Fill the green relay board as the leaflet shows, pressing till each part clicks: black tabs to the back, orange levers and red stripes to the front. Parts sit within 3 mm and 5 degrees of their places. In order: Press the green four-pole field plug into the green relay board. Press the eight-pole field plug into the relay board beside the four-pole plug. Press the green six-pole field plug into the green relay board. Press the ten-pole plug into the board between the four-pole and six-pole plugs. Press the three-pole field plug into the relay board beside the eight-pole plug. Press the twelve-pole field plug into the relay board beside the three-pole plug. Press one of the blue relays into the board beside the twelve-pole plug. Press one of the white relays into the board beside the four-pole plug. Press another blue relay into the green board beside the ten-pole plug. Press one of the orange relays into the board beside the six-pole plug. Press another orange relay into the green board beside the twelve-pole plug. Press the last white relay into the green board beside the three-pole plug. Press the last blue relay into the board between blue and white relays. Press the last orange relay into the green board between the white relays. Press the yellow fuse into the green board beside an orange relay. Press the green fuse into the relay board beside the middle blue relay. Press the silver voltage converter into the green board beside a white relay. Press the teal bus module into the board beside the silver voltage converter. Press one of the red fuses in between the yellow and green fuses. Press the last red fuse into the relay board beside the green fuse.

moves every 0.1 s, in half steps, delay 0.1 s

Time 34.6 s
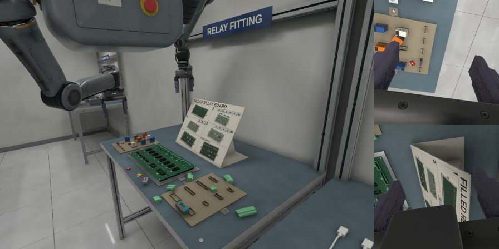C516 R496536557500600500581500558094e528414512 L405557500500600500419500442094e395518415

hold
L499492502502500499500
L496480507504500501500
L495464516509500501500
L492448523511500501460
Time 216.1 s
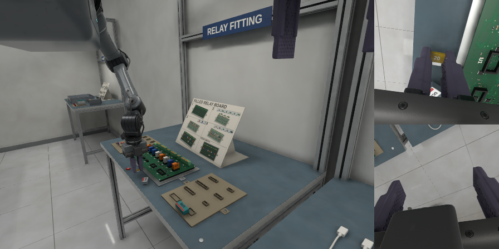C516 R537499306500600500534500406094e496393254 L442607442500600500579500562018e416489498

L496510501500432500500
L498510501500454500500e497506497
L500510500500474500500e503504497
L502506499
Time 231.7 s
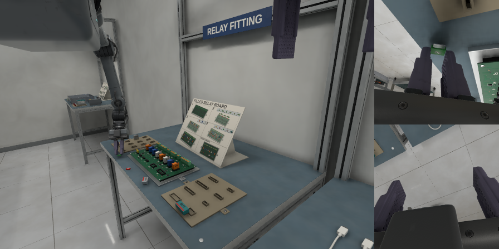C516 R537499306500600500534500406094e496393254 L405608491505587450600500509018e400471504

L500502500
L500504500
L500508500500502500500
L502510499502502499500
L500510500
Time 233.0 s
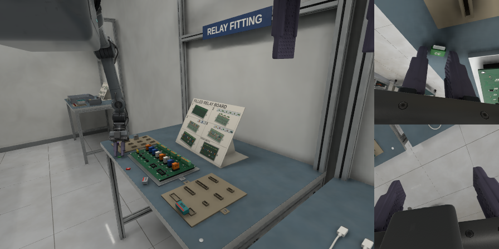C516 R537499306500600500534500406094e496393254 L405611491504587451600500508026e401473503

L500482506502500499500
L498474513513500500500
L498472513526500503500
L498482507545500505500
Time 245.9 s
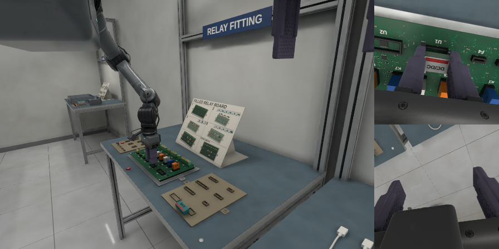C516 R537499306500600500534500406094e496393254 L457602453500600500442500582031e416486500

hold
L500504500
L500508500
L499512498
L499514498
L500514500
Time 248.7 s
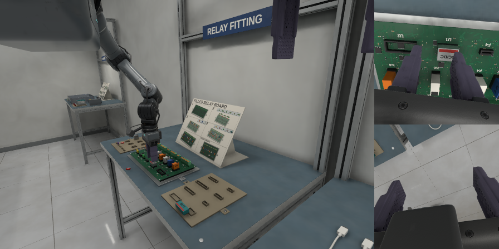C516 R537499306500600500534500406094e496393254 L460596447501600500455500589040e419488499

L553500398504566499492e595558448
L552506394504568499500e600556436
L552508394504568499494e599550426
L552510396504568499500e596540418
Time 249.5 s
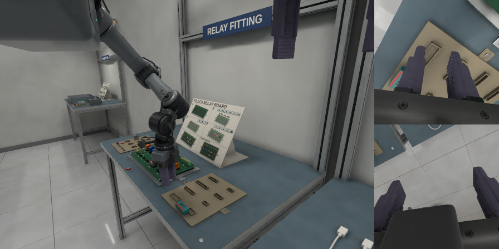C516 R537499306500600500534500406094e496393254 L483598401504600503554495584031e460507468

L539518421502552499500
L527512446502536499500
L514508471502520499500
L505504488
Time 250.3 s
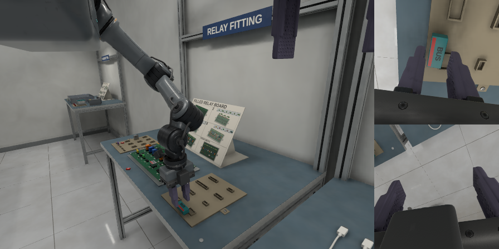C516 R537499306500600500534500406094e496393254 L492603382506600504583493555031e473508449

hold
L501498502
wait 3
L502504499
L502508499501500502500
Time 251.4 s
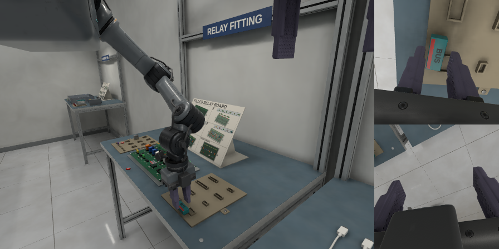C516 R537499306500600500534500406094e496393254 L493605383504600504583494555031e472509448

L500514500
L500508500500500500469
L500504500
hold
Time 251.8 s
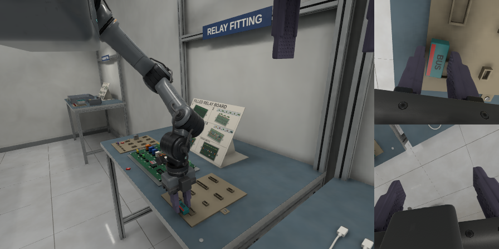C516 R537499306500600500534500406094e496393254 L493609383504600504584495555031e472510447

hold
hold
hold
hold
L501492502
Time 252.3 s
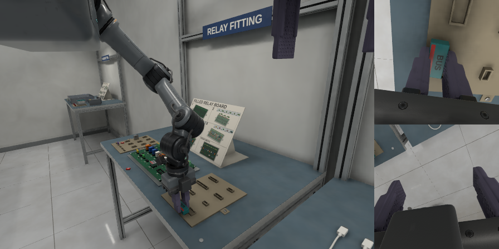C516 R537499306500600500534500406094e496393254 L493609383504600503583495555021e472510447

L498480507
L491470526501500502500
L479464548
L467468577499498502500e477476582
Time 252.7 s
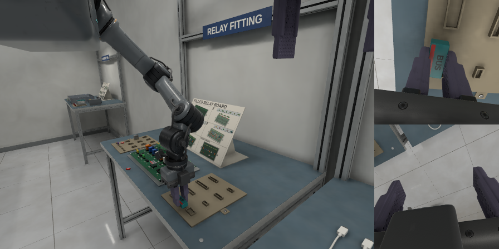C516 R537499306500600500534500406094e496393254 L491604387504600504584495555021e471509451

L457476601e461468604
L453484613497498503500e445464609
L448490612497498503500e434460606
L451496613499498502500e425456598
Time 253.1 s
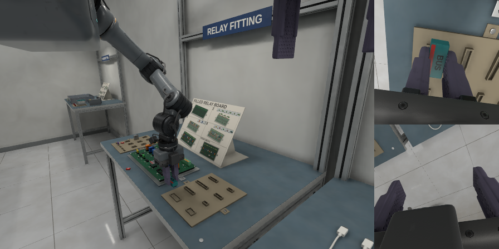C516 R537499306500600500534500406094e496393254 L482599409502600502583497556021e463502472

L453500613499498502500e420454587
L456508603497498503500e422456572
L460514589e431462554
L474514560
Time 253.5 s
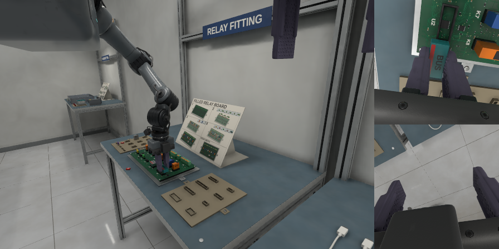C516 R537499306500600500534500406094e496393254 L471600433500600500582500557021e446492491

L487512531
L495508512
hold
hold
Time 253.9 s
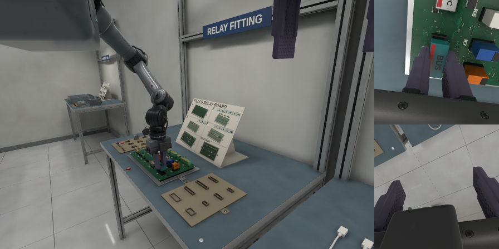C516 R537499306500600500534500406094e496393254 L469602439500600500582500557021e439489495

hold
L500504500
L500508500
L499510498
L501514498
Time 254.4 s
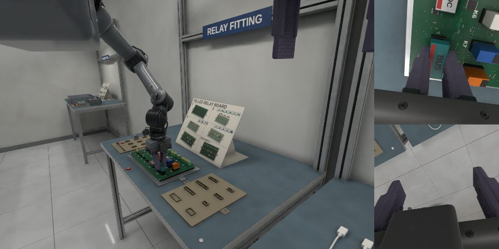C516 R537499306500600500534500406094e496393254 L469603439500600500582500557021e439489495

L502516499
L500514500
L500516500500498500500
L500518500
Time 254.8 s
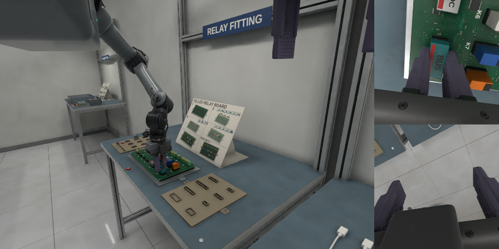C516 R537499306500600500534500406094e496393254 L469605439500600500582500557021e440491494

hold
L500512500
L500506500
L500502500
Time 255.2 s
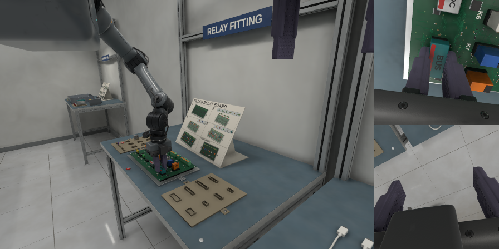C516 R537499306500600500534500406094e496393254 L469605439499600500582500558021e440491494

L500500500
hold
hold
L500500500499500498510
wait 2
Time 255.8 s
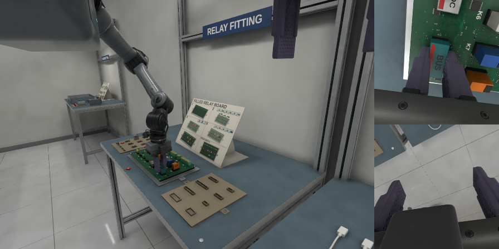C516 R537499306500600500534500406094e496393254 L469605439500600500581500558021e440491494

hold
hold
hold
L500494500
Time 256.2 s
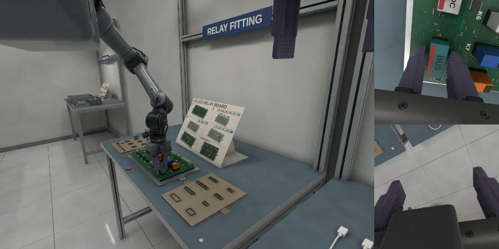C516 R537499306500600500534500406094e496393254 L468605439500600500581500558031e439491494

L500486500
L499474504500498500500
L491462513501492502500
L476464532500480500500
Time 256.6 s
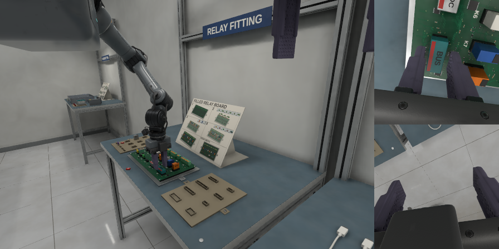C516 R537499306500600500534500406094e496393254 L468601439500600500581500559031e438489495

L457476559500466500500e440456535
L439486581500452500500
L434494593500444500500
L427500595498440501497
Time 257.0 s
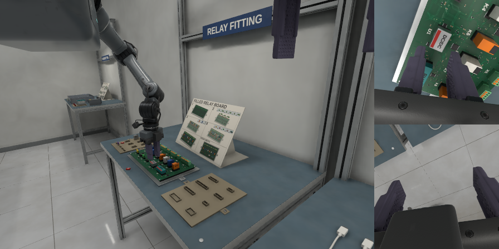C516 R538499306500600500534500406094e496393254 L458596454500600500559500580031e425480502

L427502597500440500500
L428504601500440500500
L428508599500440500500
L428508599500440500500
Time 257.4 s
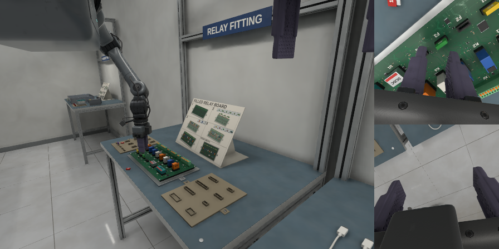C516 R537499306500600500534500406094e496393254 L442596476500600500517500599028e406468506

L428508599500440500500
L428508599500440500500
L427510597502440499500
L427510597502440499500
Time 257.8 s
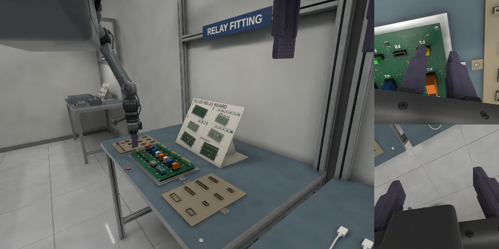C516 R537499306500600500534500406094e496393254 L425598498500600500470500595028e396460505

L428510599500440500500
L428512599500440500500
L428516599500440500500
L430518594500442500500
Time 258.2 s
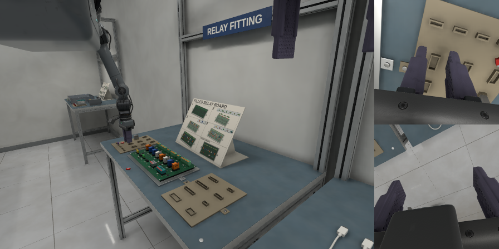C516 R537499306500600500534500406094e496393254 L409601520500600500430500571028e394458505

L434518591502444499500
L444514576502454499500
L461510551500468500500e516530499
L480506529500482500500
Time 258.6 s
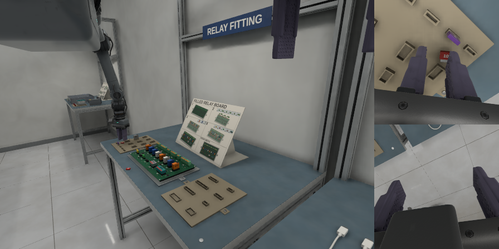C516 R537499306500600500534500406094e496393254 L395605539500600500408500540028e396465504

L496502514502492499500
hold
hold
L500500500
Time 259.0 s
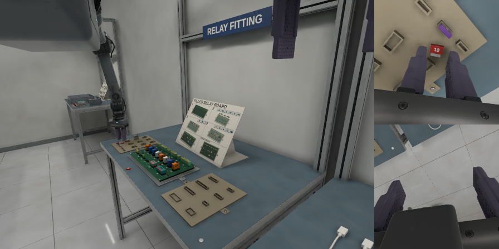C516 R537499306500600500534500406094e496393254 L394605541500600500406500534028e397468504

L500504500
L500510500
L502518499
L499524498
L499524498
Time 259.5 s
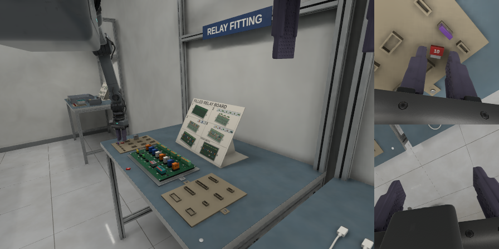C516 R537499306500600500534500406094e496393254 L394607541500600500406500534028e398470504

L500516500
L500508500500500500472
hold
hold
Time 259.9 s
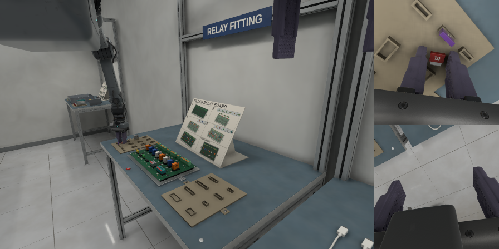C516 R537499306500600500534500406094e496393254 L394611541500600500406500534028e400474503

hold
hold
hold
L500496500
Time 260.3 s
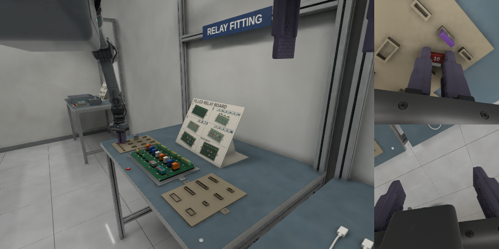C516 R537499306500600500534500406094e496393254 L394611541500600500406500534018e399474503

L500486500
L504472493500508500500
L508458477500518500500
L517454453500536500500
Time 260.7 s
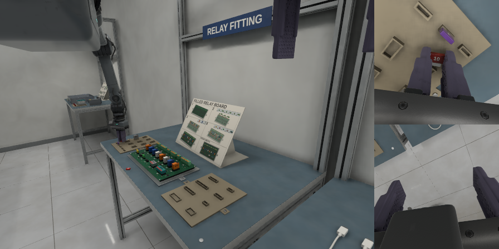C516 R537499306500600500534500406094e496393254 L394607540500600500408500539018e398470503

L527460425498556501500
L533474402498572501500
L536490393500580500500
L540500390500582500500
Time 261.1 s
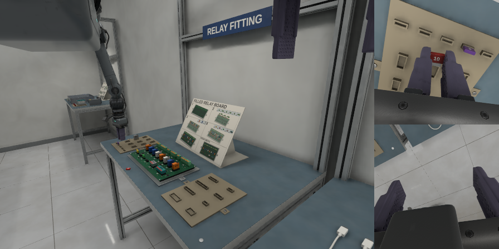C516 R537499306500600500534500406094e496393254 L400599522500600500435500576018e392457504

L540506390498582501500
L538514390498582501500
L538522390500582500500
L536528397500578500500
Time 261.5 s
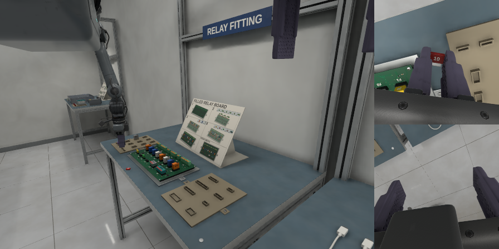C516 R537499306500600500534500406094e496393254 L409601497500600500493500600018e392457504

L531536409500568500500
L524536434500552500500
L513528460500530500500e529534500
L505516482500514500500e519518501
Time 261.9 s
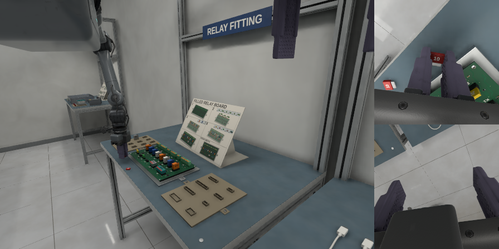C516 R537499306500600500534500406094e496393254 L415608479500600500538500592018e397467504

hold
hold
hold
hold
L500504500
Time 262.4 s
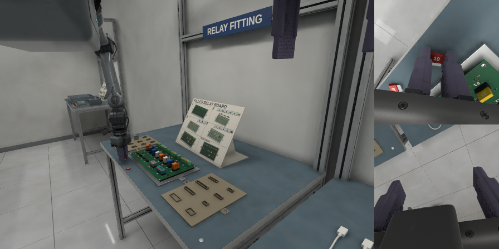C516 R537499306500600500534500406094e496393254 L416610478500600500542500591018e400470504

L500506500
L500508500
L500512500499500498500
L500510500
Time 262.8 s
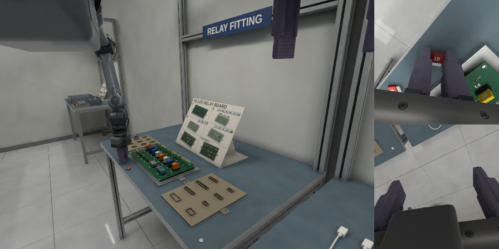C516 R537499306500600500534500406094e496393254 L416611478500600500541500591018e400471504

L500506500500500500510
L501504502500500500507
hold
L500500500
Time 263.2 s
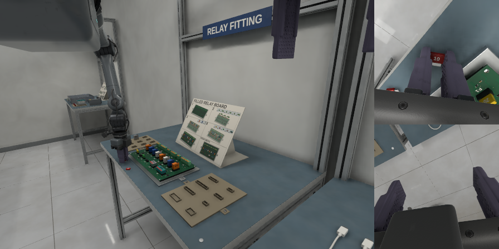C516 R537499306500600500534500406094e496393254 L416613478501600500541500591018e401472504

hold
hold
L500498500
L500490500
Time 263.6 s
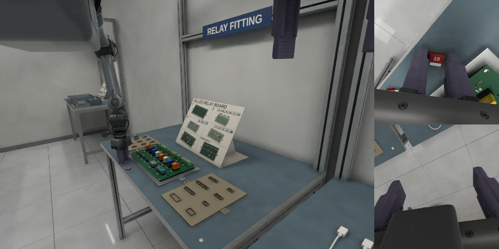C516 R537499306500600500534500406094e496393254 L416613478501600500541500591025e401472504

L500480500500502500500
L500470500499512496500
L500464500498526492500
L498472501497548484500
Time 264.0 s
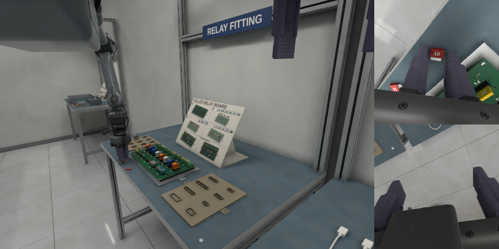C516 R538499306500600500534500406094e496393254 L416608478502600500545499589025e399468504

L501486502499568475500
L500494500501582470500
L498498501503588470503
L498500501508586466500
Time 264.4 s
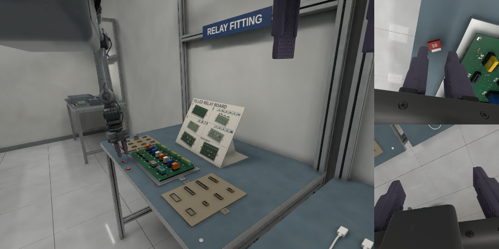C516 R537499306500600500534500406094e496393254 L416604478517598494581489558025e394463504

L498500501512584463500
L498500499516582464500
L500500500519576465500
L498500501521568464500
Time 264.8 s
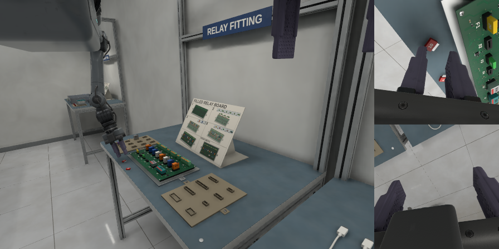C516 R537499306500600500534500406094e496393254 L415604479536592485593463496028e393466503

L498500501522564464500
L498500499523560466500
L500500500523554466500
L499500502525550465500
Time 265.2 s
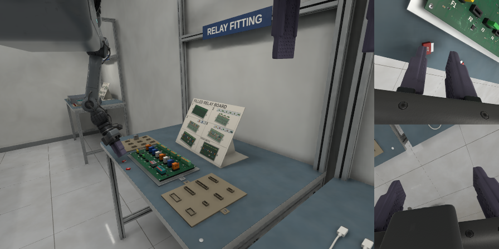C516 R537499306500600500534500406094e496393254 L415604479550584478566446447028e394472502

L498500501529550466500
L498500501531548463500
L498500501532548461500
L498502501536548460500e481554466
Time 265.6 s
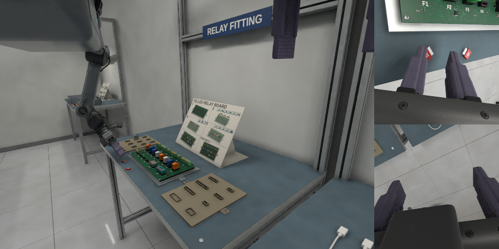C516 R537499306500600500534500406094e496393254 L415604479562573473524449417028e394481498

L500502500539546457500
L498502501542546454500e457564442
L500502500542542452500e450566423
L494500502533532463500
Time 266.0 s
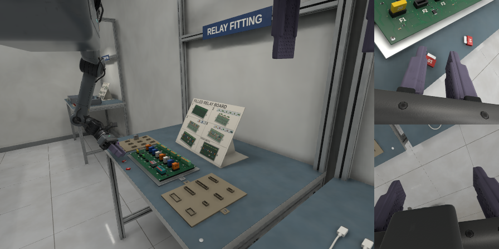C516 R537499306500600500534500406094e496393254 L415604479574559467477476406028e388494489

L496500499522520477500e471546440
L501500502511508488500
L499502502503502497500
hold
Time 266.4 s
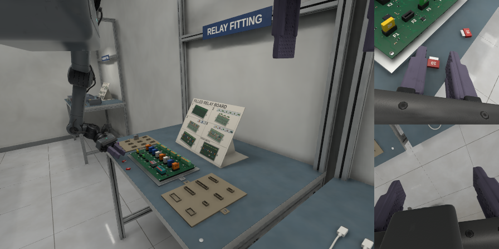C516 R537499306500600500534500406094e496393254 L414604479579550464459500409028e382504476

hold
hold
hold
L504506499e500500500
L506512498e498506494
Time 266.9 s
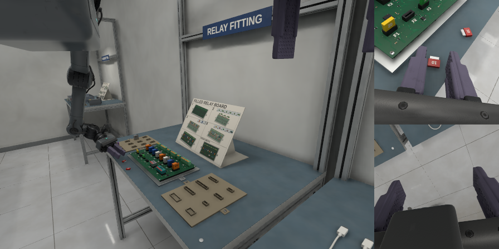C516 R537499306500600500534500406094e496393254 L414605479579550464458500409028e381505475

L510518497e500512485
L511522495e501514483
L509518495e500510487
L506512498500500500472e500506492
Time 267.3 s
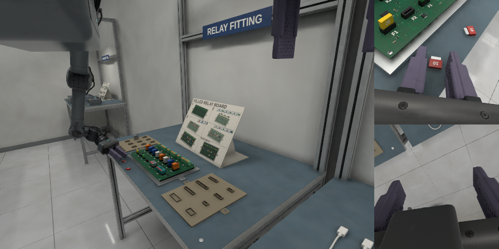C516 R537499306500600500534500406094e496393254 L416608478579550464458500409028e381507472

hold
hold
L500500500
hold
